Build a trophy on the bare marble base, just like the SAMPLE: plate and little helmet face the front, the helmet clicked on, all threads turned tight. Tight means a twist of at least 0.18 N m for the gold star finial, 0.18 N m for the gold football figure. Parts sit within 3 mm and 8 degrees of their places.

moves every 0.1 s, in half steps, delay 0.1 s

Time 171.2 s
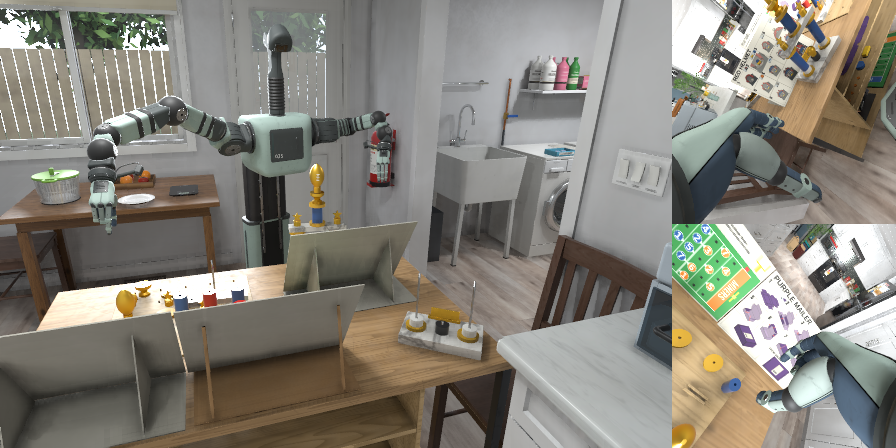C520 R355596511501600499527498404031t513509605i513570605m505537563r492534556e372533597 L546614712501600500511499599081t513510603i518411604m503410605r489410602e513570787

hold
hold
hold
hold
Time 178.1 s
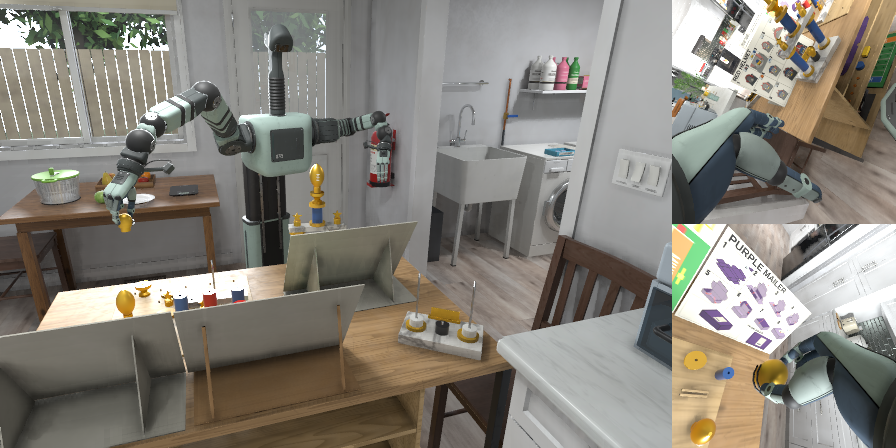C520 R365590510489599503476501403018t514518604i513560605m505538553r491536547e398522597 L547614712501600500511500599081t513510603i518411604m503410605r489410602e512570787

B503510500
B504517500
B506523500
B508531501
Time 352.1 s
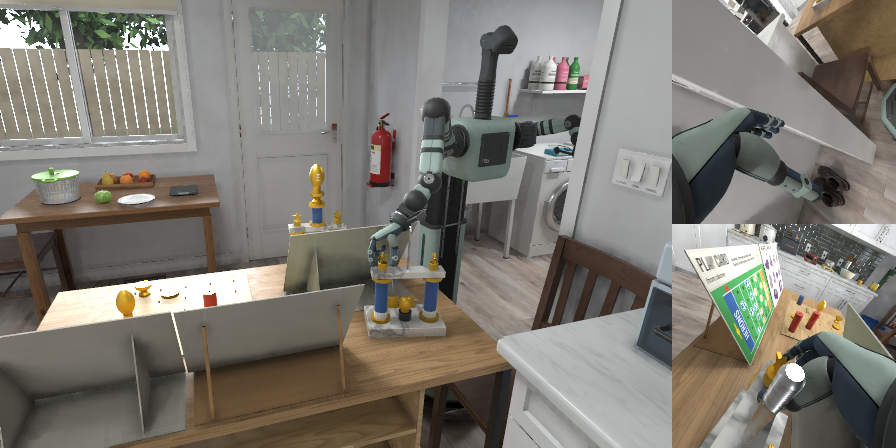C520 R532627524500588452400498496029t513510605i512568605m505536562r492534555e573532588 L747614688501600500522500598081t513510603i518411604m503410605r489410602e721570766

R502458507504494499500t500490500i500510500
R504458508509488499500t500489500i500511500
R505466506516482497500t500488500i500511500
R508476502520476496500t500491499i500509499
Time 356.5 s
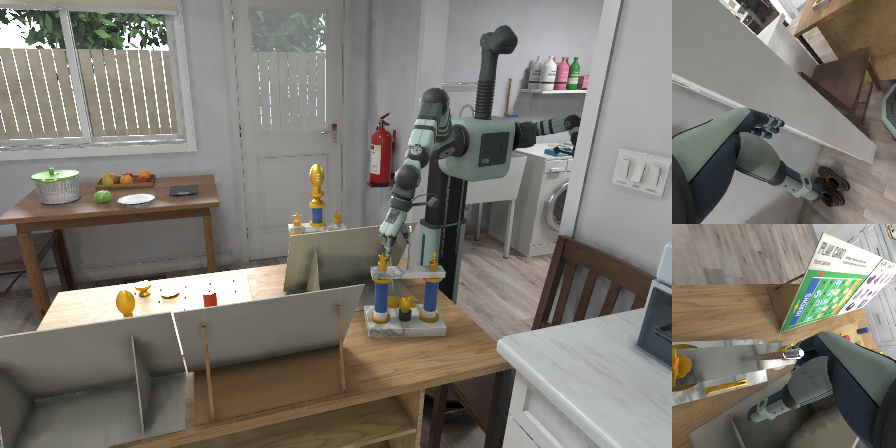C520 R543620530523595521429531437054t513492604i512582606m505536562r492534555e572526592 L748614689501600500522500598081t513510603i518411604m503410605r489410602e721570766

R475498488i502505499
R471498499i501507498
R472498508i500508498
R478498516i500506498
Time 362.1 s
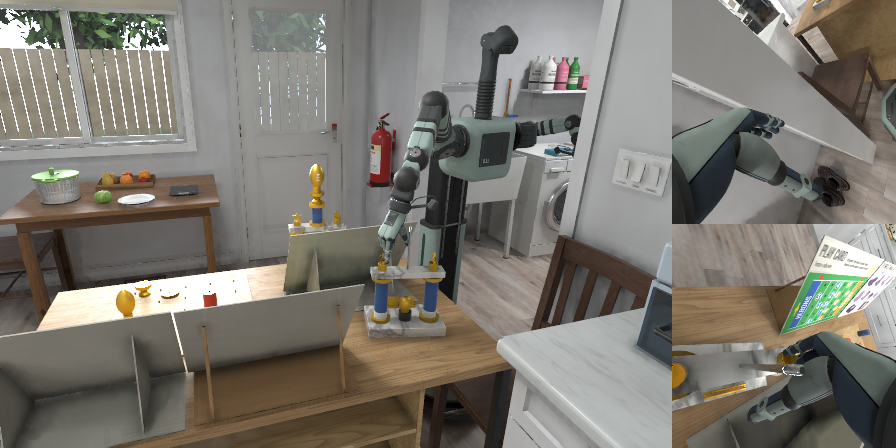C520 R542620528523595521430531436054t513492604i514582606m505536562r492534555e572528591 L748614688500600500521500598081t513510603i518411604m503410605r489410602e721570766

R473498506i500506498
R481498507i499505498
R490500505i499506498
Ri498506498
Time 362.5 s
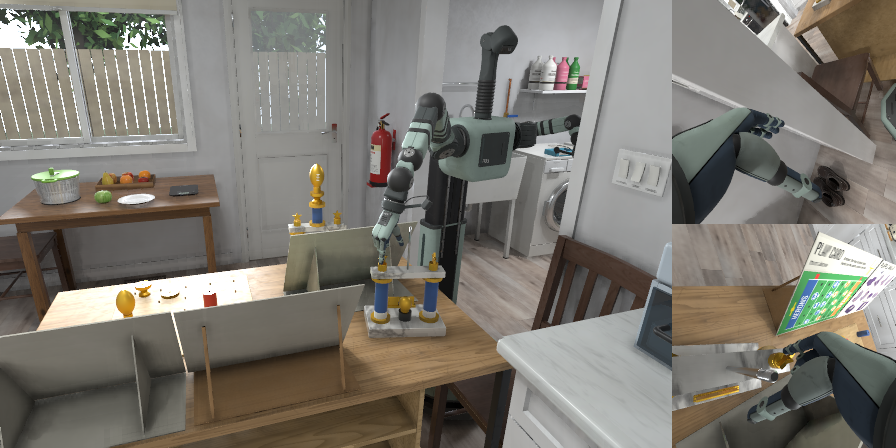C520 R538620528523595521430531436055t513492604i515585606m505536562r492534555e570529591 L747614688501600500522500598081t513510603i518411604m503410605r489410602e721570766

hold
Ri497503499
R495498509i497501499
R491498514i497500500
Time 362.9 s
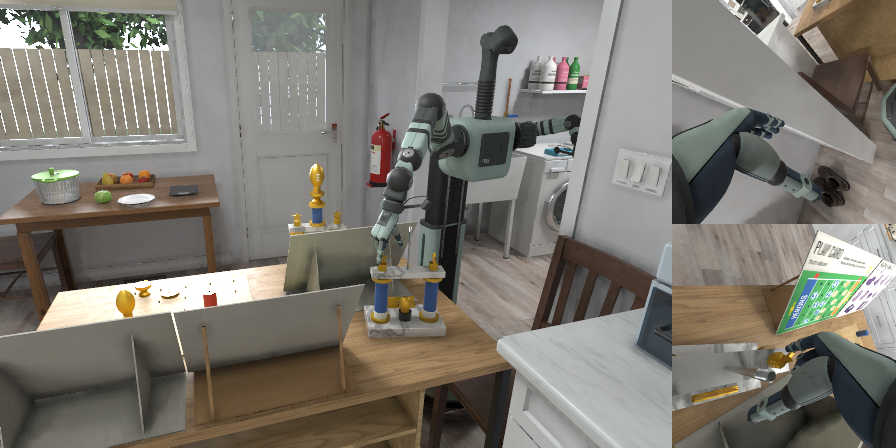C520 R538621528523595521430531436058t513492604i514590604m505536562r492534555e569529591 L747614688501600500522500598081t513510603i518411604m503410605r489410602e721570766

R492498512i497499500
Ri497498501
Ri498496501
Ri499495502
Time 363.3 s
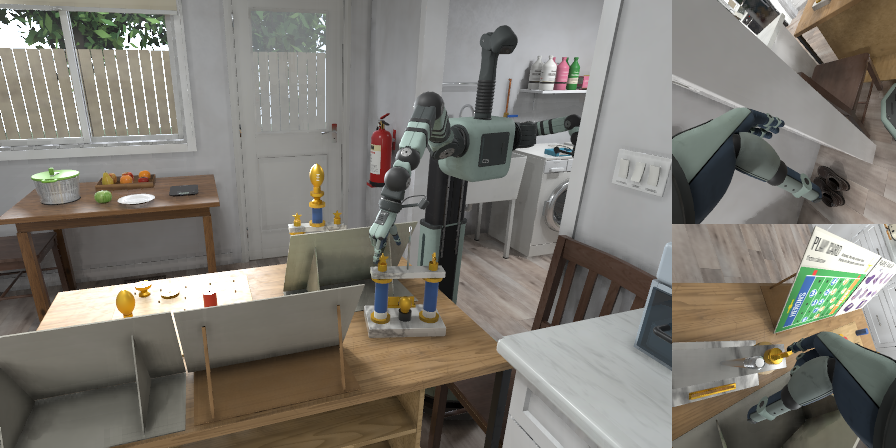C520 R536620529523595521430531436059t513492604i511591603m505536562r492534555e569529592 L747614688501600500522500598081t513510603i518411604m503410605r489410602e721570766

Ri500495502
R501498509i500495502
R501498517i501495502
R501498515
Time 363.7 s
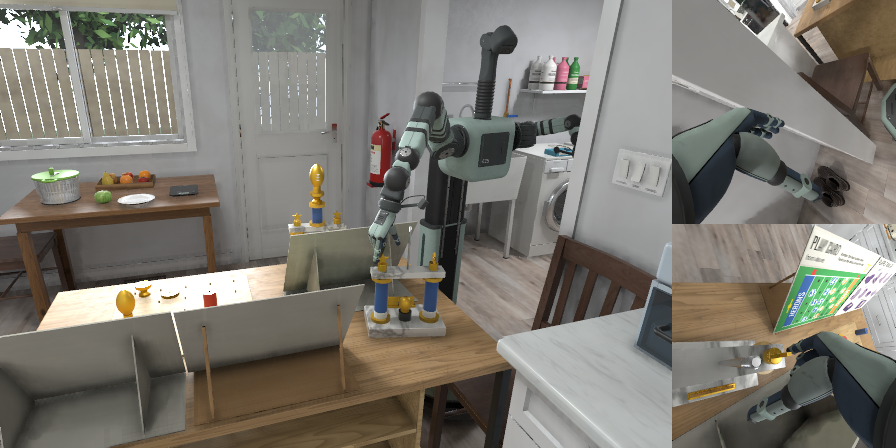C520 R536620530523595521429531436057t513492604i511589604m505536562r492534555e569528592 L747614688501600500522499598081t513510603i518411604m503410605r489410602e721570766

hold
Ri501495502
hold
R503498503
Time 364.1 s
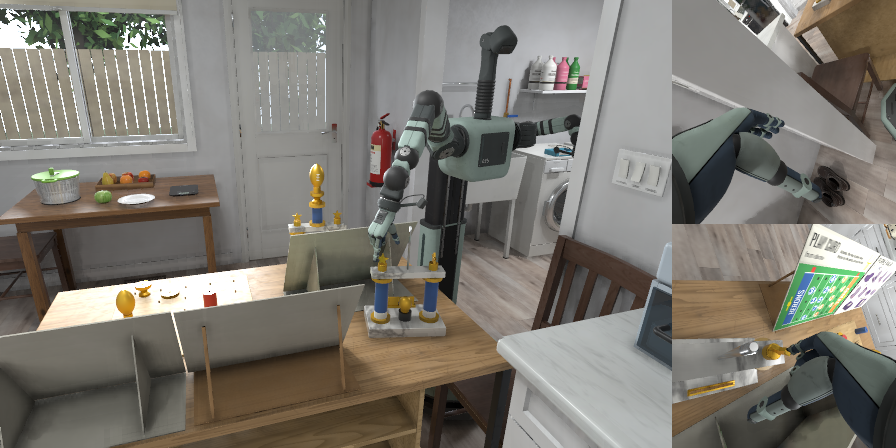C520 R536620531523595521429531436056t513492604i512586605m505536562r492534555e568528592 L747614688501600500522500598081t513510603i518411604m503410605r489410602e721570766

R505498510i501496501
R507498517
R511498518i501497501
R514498515
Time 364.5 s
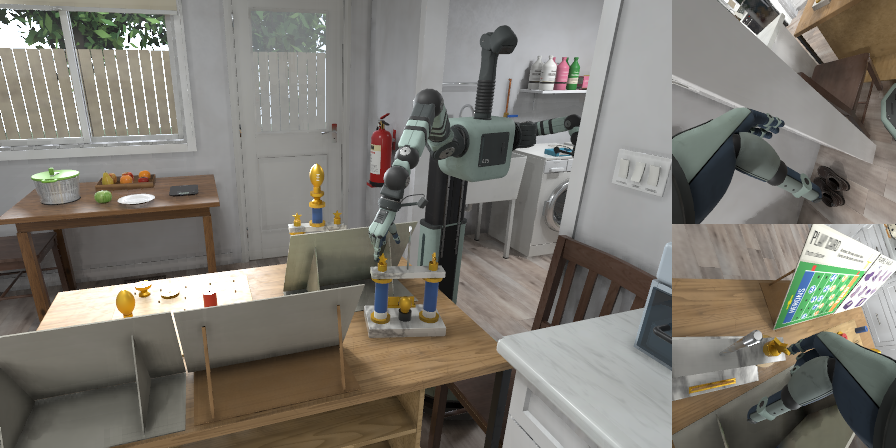C520 R536621533523595521429531436056t513492604i512586605m505536562r492534555e568526593 L747614688501600500522499598081t513510603i518411604m503410605r489410602e721570766

R517498512i501497501
R518498508
R520498502
R521498498
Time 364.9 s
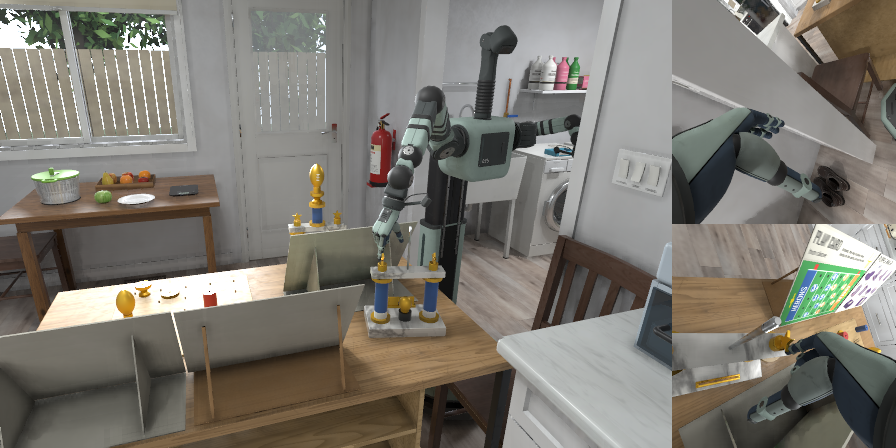C520 R539621535523595521429531437056t513492604i512586605m505536562r492534555e570524594 L747614688501600500522499598081t513510603i518411604m503410605r489410602e721570766

R518498497
Ri502497501
hold
Ri503496501
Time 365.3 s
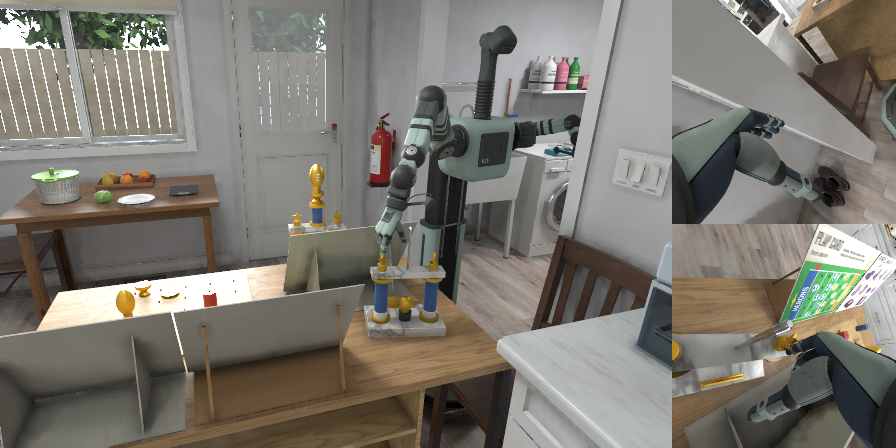C520 R541621534523595521429531437056t513492604i511586604m505536562r492534555e571524594 L747614688501600500522500598081t513510603i518411604m503410605r489410602e721570766

Ri504496501
R503488499
R495474503i504495501
R494456500498494499500i503495502
R496442499497490501500i502495501
R497452501497490501500i500498501
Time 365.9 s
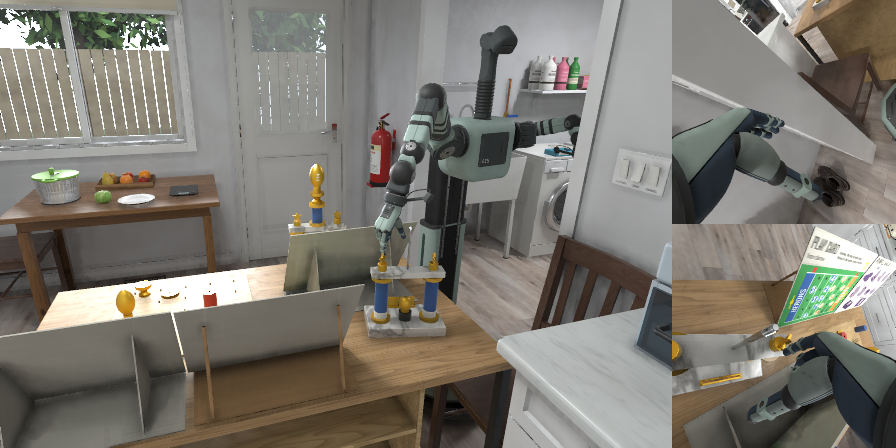C520 R540616534523595521430531436054t513492604i515581605m505536562r492534555e571522595 L747614688501600500521499598081t513510603i518411604m503410605r489410602e721570766

R497478503i498504499
Ri498507499
R498500499i498506499
hold
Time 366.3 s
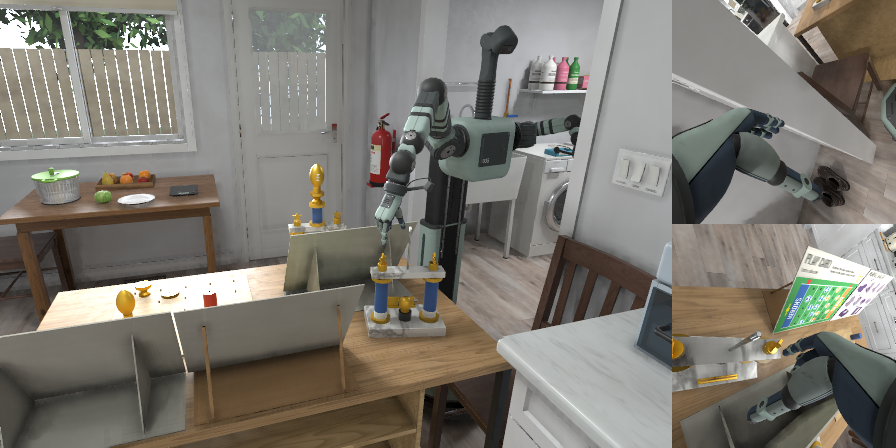C520 R540610535521595521433530433055t513492604i514583605m505536562r492534555e571519598 L748614689501600500522500598081t513510603i518411604m503410605r489410602e721570766

Ri500501500m500500502
Rt500499500i502501500m499501513r500499507
Rt500498500i503502500m498516533r499501525
Rt500498499i504503499m498542540r498525544
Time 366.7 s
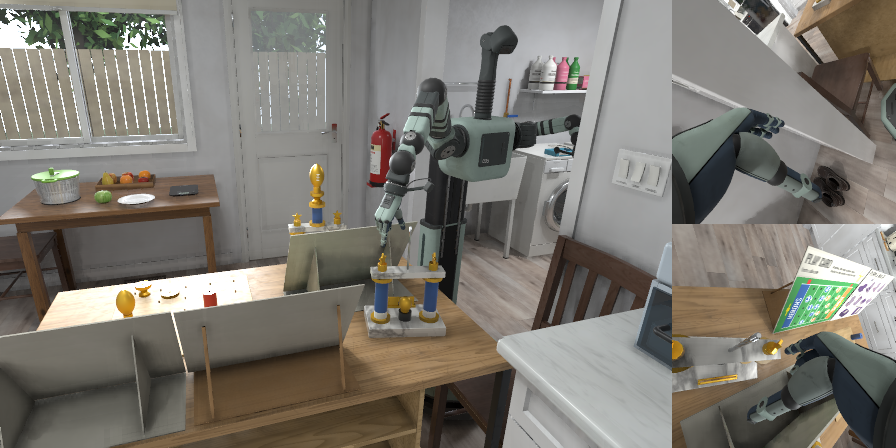C520 R540610534522595521433530433056t513492604i513586605m505536565r492533556e571519598 L747614688501600500522500598081t513510603i518411604m503410605r489410602e721570766

Rm499550530r498549540
Rm500535512r499550523
Rt500499500m500519501
Rm500508499r500515499
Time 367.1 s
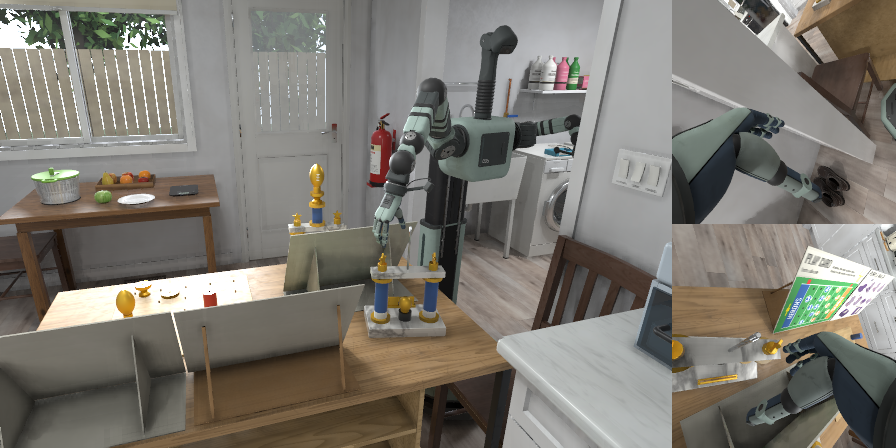C520 R540610534522595521433530433080t513490603i517586605m503581606r490572604e571519598 L747614688501600500522500598081t513510603i518411604m503410605r489410602e721570766

Rr500509499
R497498501500492500500t500509501i501498500m500495500r500497499
R495498496498476499500t500512501i501495500m500490500r500491499
R494500492496466499500t500512501i500492500m500488500r500489500
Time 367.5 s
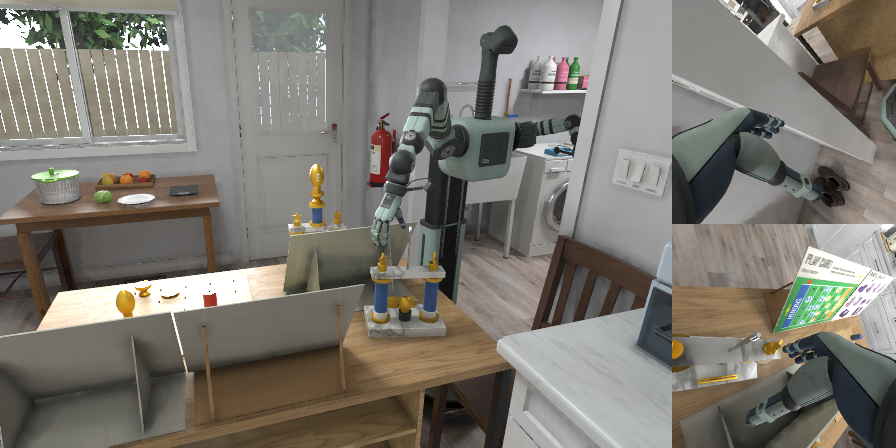C520 R540610534521595522434530431080t513491604i517585606m503588605r490587603e571519598 L747614688501600500522500598081t513510603i518411604m503410605r489410602e721570766

R494500492494462498500t500510500i500494499m500489500r500491500
R494502492494460500500t500510500m500489500r500491500
R494502492496460501500t500511500i500496499m500489500r500489500
R494502492496462499500t500512500i500493500m500489500r500489500
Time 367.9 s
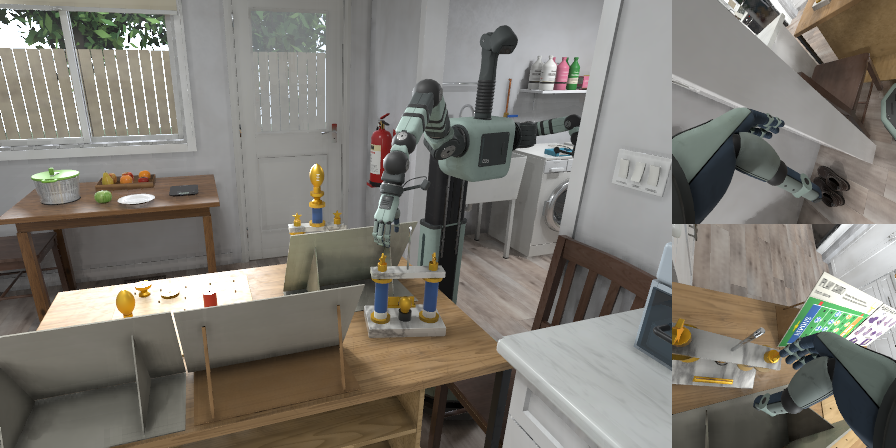C520 R538610532515596523455528415056t513505604i518575606m503573605r490574602e568520598 L747614688501600500522500598081t513510603i518411604m503410605r489410602e721570766

R494502494496462499500t500511500i500490500m500489500r500488500
R494502492494462500500t500510500i500489500r500493500
R494502492494462500500t500502500i500490500m500495500r500495500
R494502492496462499500t500503500i500495500m500496500r500496500
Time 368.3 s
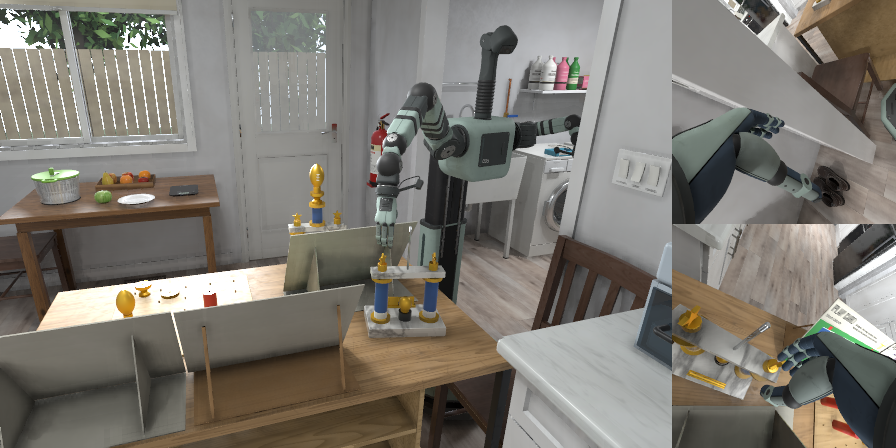C520 R537611530508597523480525405032t513518605i518566606m503560605r490561602e564523598 L747614688501600500522500598081t513510603i518411604m503410605r489410602e721570766

R495502494496462499500t500503500i500494500
R495504494496462499500t500503499i500497499m500499499
R494504494494460500500t500508498i500494499m500498499
R494502494494460500500t500499500i500499500m500499500
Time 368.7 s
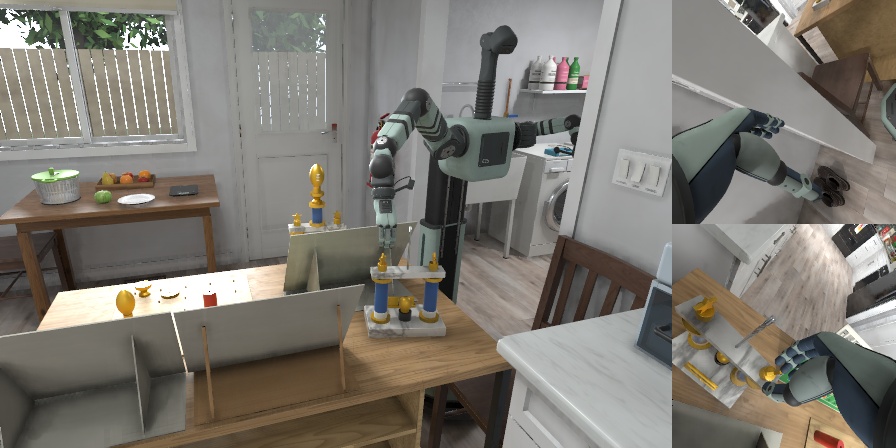C520 R536612528502598522507522403023t513521604i517558606m503557605r490557602e559527598 L747614688501600500522500598081t513510603i518411604m503410605r489410602e721570766

R495502494496462499500t500502500i500497500m500499500
R495502494496462499500t500505499i500496499m500498500
R495504494496462499500t500499500i500501500m500501500
R496504492494462498500t500498501i500502501
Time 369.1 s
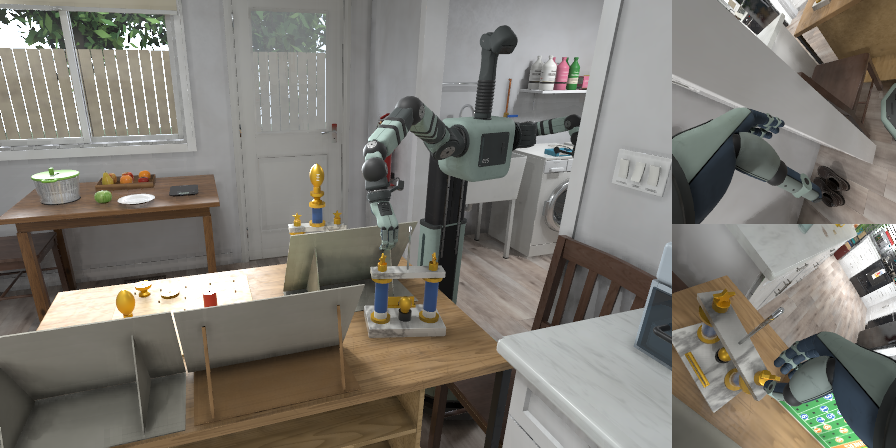C520 R534613526496598518535518408018t513524604i517555605m503556605r490557602e555533597 L747614688501600500522500598081t513510603i518411604m503410605r489410602e721570766

R496504492494462500500i500503501
R495504494496462501500
R495504494496460499500t500499500
R495502496496470499500
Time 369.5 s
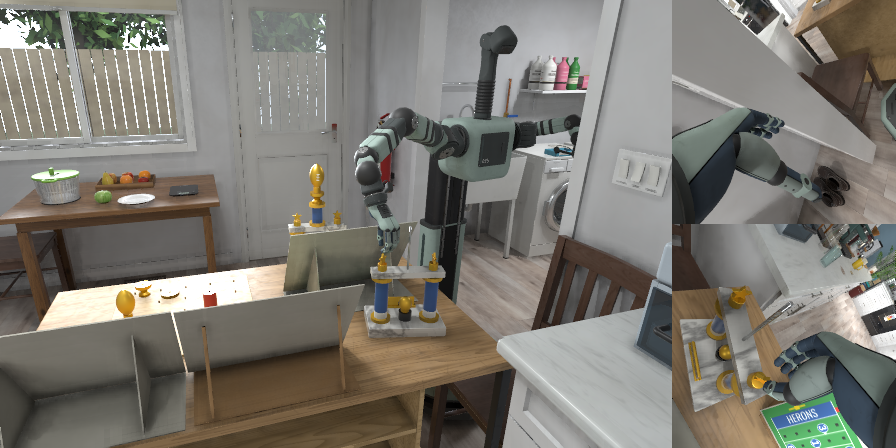C520 R533614524492599513559515421021t513522605i517557606m503557605r490557602e550542596 L747614688501600500522500598081t513510603i518411604m503410605r489410602e721570766

R496500499498486499500
hold
hold
hold
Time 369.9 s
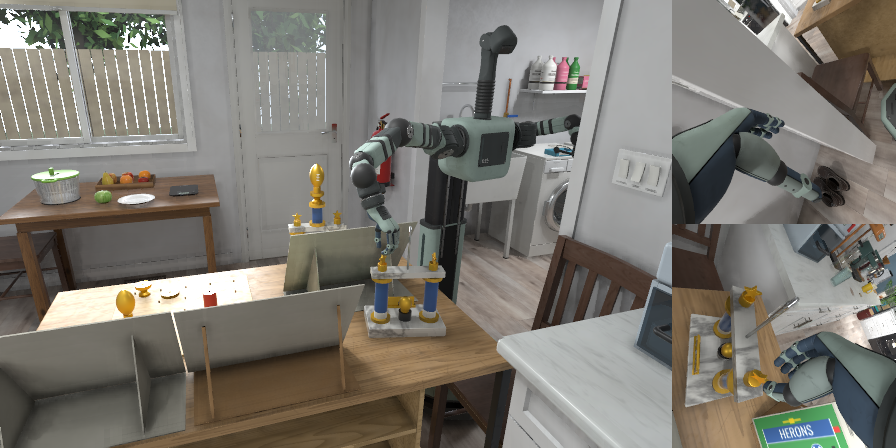C520 R532614523490599511569514429022t513522604i517557606m503557605r490557602e548549596 L747614688501600500522499598081t513510603i518411604m503410605r489410602e721570766

hold
R505508510498486499500
R507520517498476499500t500502500i500497500m500499500r500498500
R506530514500482500500t500505500i500494500m500496500r500495500
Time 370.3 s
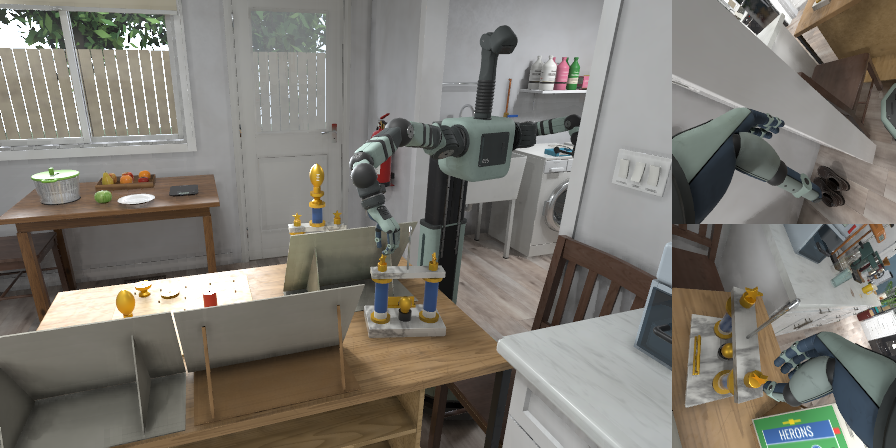C520 R533615524490599510572514432022t512522604i517557606m503557605r490557602e547549596 L747614688501600500522500598081t513510603i518411604m503410605r489410602e721570766

R502530507i500494500
R501520504500498500500t500504500i500494500m500496500r500495500
R501508503t500504500i500494500m500496500r500495500
R501502503t500504500i500494500m500496500r500495500
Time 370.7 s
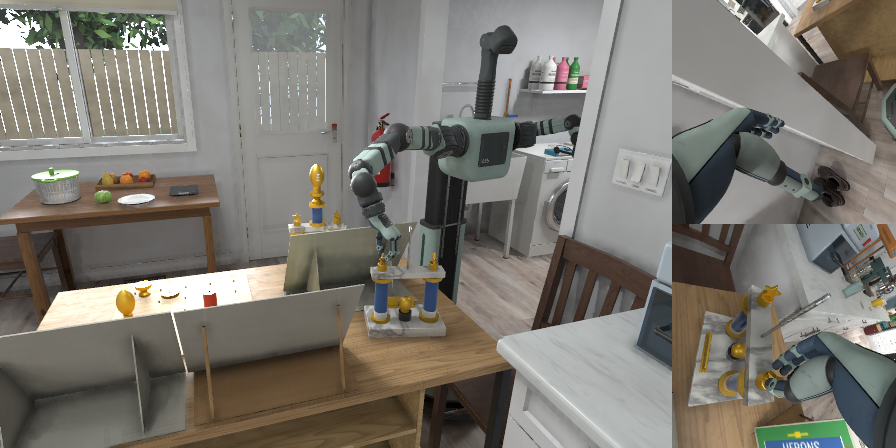C520 R534621525489599509577514438013t513526604i517551606m503553605r490552602e547552595 L747614688501600500522499598081t513510603i518411604m503410605r489410602e721570766

Rt500504500i500493499m500495500r500495500
Rt500505500m500495500r500495500
Rt500499500i500498499m500495500r500495500
Rm500495500
